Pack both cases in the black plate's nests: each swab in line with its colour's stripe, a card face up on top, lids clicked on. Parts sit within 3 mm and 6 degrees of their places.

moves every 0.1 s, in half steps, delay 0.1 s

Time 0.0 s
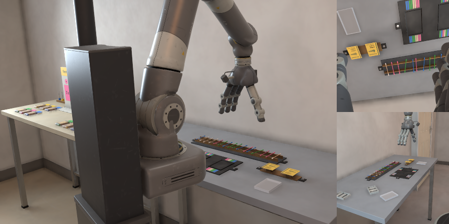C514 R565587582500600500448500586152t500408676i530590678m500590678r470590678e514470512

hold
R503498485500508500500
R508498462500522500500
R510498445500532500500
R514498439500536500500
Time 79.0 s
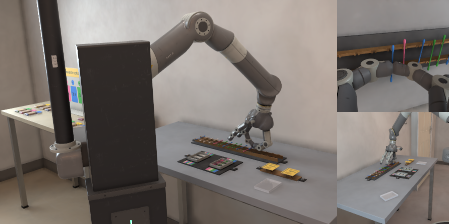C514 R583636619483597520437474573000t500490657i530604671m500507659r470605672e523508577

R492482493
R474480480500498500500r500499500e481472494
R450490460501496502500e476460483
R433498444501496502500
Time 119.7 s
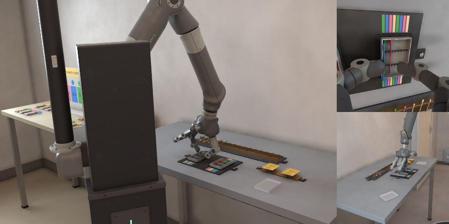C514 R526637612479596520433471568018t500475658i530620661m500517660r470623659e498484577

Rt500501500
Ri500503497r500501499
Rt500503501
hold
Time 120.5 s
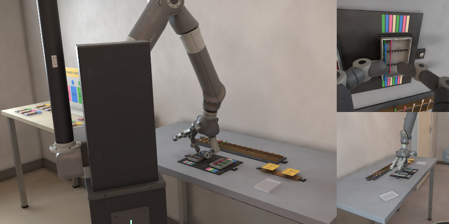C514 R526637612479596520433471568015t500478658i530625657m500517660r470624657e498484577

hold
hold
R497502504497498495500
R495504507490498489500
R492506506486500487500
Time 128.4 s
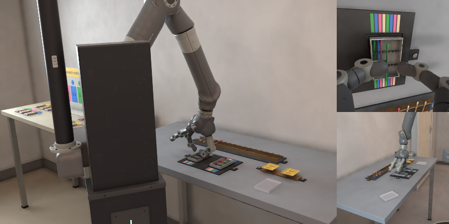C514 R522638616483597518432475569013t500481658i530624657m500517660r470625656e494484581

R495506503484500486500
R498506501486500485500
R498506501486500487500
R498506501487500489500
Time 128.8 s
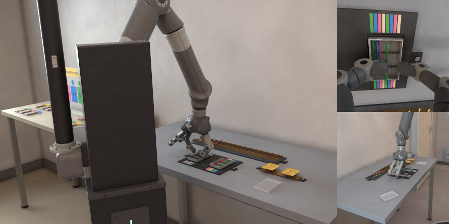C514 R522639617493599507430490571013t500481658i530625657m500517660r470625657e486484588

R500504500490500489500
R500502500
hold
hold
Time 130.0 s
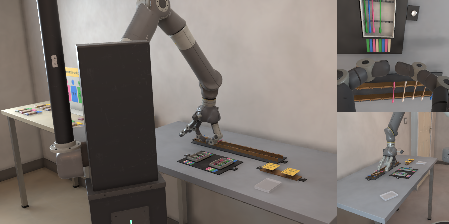C514 R535633635490599509430487570006t500484657i530620661m500513658r470623658e486488595

R557500572512500510500t500499501i500503497m500500501r500501499
R553504567512500510500t500501500i500498501m500497499r500497502
R538510548508500507500t500500501i500502498m500501501r500502498
R524516528506500504500i500503497
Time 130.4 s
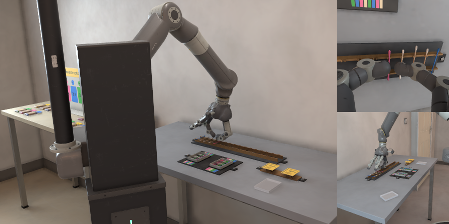C514 R547634650482597516431476569004t500484657i530619662m500512659r470622659e497498600

R509512513i500503497
Ri500505496
Rm500501501
Ri500505496
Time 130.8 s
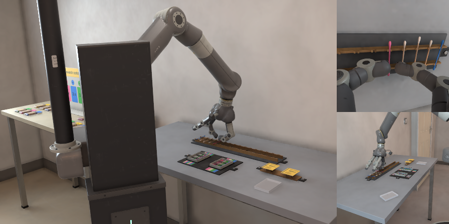C514 R549636652481597518431474568006t500484658i530620661m500513659r470624657e500502601

Ri500504496
Ri500502498
R500506500
R500516500
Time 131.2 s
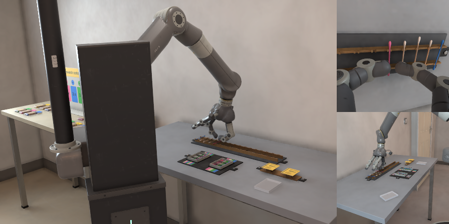C514 R549636652482597518431474568006t500484658i530624657m500514660r470624657e500502600

R500522500500502500500
R500520500
R498514501
hold
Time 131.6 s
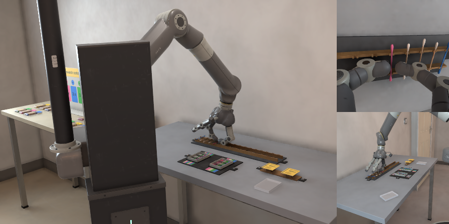C514 R549640652482597519432474569006t500484658i530624657m500514660r470624657e502504601

R500502500
Rt500504500m500496500
Rt500505500m500495500
Rm500495500
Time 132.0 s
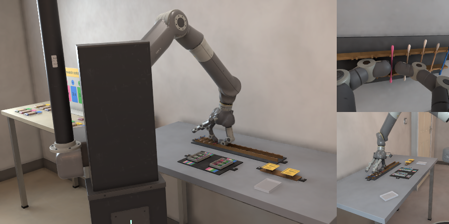C514 R549641653482597519432474569003t500486658i530624657m500512660r470624657e502505602

Rt500504500m500495500
Rt500500499m500499499
R500500500t500501498i500495504m500497497r500495504
Ri500493506m500497497r500493506
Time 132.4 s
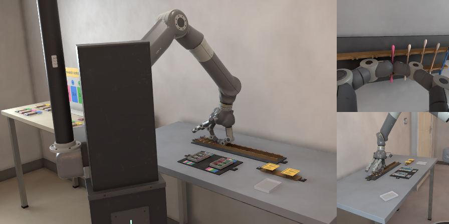C514 R549641652482597519432474569000t500488658i530624657m500508660r470624657e502505602

Rt500502499i500492506m500496498r500492506
Ri500492506m500498500r500492506
R500498500i500492506r500492506
R500482500i500492505r500493505
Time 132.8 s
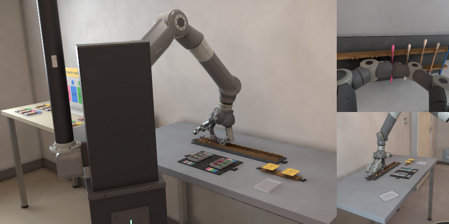C514 R549641652482597519432474569000t500489656i530615665m500507658r470614665e502505602

R495466496i500492505r500492505
R481464476t500502500i500494504m500498499r500493504
R464474456i500496503
R447486437501500502500i500497502
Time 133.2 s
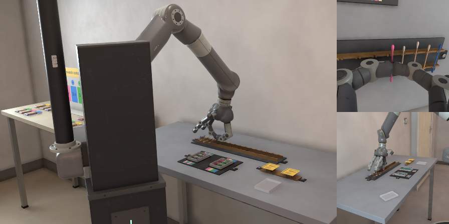C514 R546634649482597519432474569000t500490657i530606671m500507659r470606671e499500599

R438494424502500504500m500497499
R434498419r500499501e477454460
R434500419501500502500e475458461
R436504423t500502499
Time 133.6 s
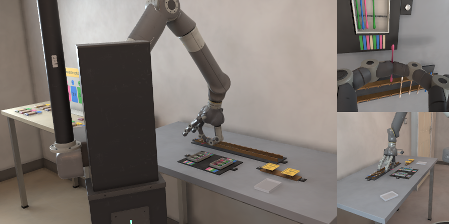C514 R533633632481596520432472568000t500490657i530604672m500506659r470604672e495489590

R441508429499500503500
R457516448
R475524468501500502500
R488518486t500501500m500499500
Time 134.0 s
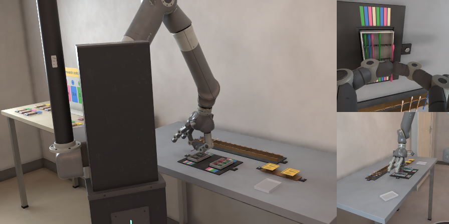C514 R521636619480596521433471568000t500490657i530604672m500506660r470604672e492483582

Rt500499500m500501500
R498498501498498501500t500497500m500502500
Rt500496500m500504500
R502500499500500500500t500493500i500505497m500508500r500505497
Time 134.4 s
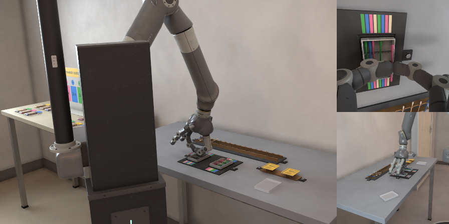C514 R520637618480596521432471568000t500488657i530604672m500508660r470604672e494484582

Rt500493500i500513492m500509500r500513492
R500500500i500516489r500516489
Ri500513490r500513490
Ri500506495r500506495
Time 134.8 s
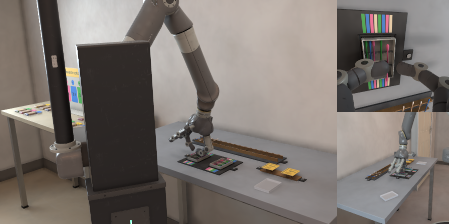C514 R520637618480596521433471568012t500481657i530618663m500517660r470618663e494484582

Ri500505496r500505496
Ri500505496r500505496
Ri500504496r500504496
hold
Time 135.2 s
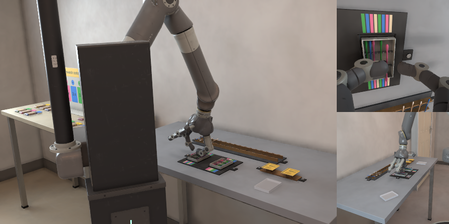C514 R520637618480596521433471568013t500481657i530622659m500517660r470622659e494484582

Ri500503497r500503497
Ri500503497r500505496
R497504504495500494500
R494506505487500489500r500503497
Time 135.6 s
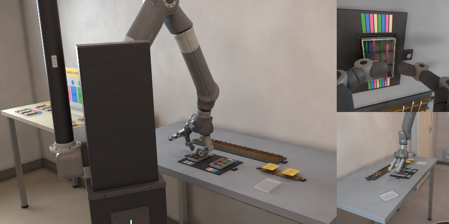C514 R521637618480596520433472568013t500481657i530621661m500517660r470623658e494484582

R492508506484500486500i500503497
R495508503486500485500
R498506501486500485500i500503497
R501504502486500487500i500503497
